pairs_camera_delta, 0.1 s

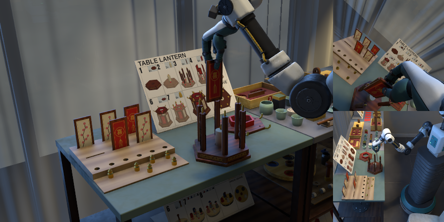R 143 -141 1151, 4 93 36, -61 -26 75, 2, tips 16 37 125, 24 54 125, 7 53 126, -10 41 61, -21 40 55. Base. Camera 611, -5 -93 -36

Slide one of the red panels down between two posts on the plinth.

position x=+1 y=+0 z=+1 rotation rx=+0.0 ry=+0.0 rz=+0.0 grip=-2 thumb thumb_x=+0 thumb_y=+5 thumb_z=-1 index index_x=-1 index_y=-1 index_z=-1 middle middle_x=-1 middle_y=-2 middle_z=-2 ring ring_x=+0 ring_y=+0 ring_z=+0 little little_x=+0 little_y=+0 little_z=+0 | base forward=-24 left=+18 turn_left=-3.7
